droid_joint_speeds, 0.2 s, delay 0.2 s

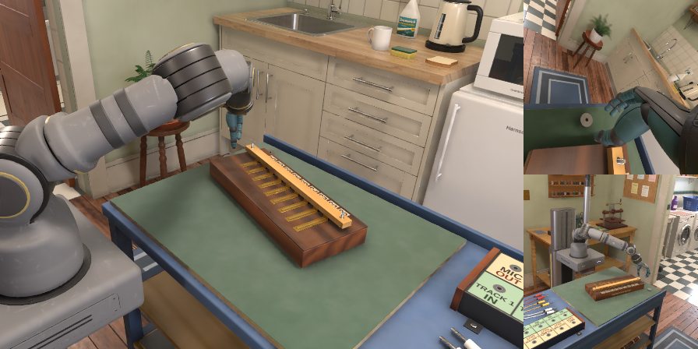R joints 34 62 67 87 -59 35 0, 586 154 79, -1 0 -100, 74 67 -1, 37, tips 12 14 105, 20 64 106, 5 64 105. Torso joints 568. Base. Camera -71 -576 540, 63 60 -49, 71 -70 5

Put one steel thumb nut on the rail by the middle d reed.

[0.00, 0.01, 0.00, 0.00, 0.00, 0.00, 0.00, 0.54, 0.000, 0.000, 0.000, 0.000, 0.000, 0.000, 0.000, 0.000, 0.000, 0.000, 0.000, 0.000, 0.00]
